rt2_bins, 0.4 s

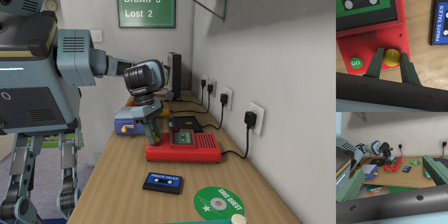R 442 -90 424, -9 99 -7, 99 10 8, 110. L 342 498 72, 16 20 -97, 77 -64 -1, 31. Camera 912 408 366, -92 22 -33, 23 97 0

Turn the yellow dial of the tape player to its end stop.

0 128 128 128 128 128 128 0 128 128 128 128 128 72 191
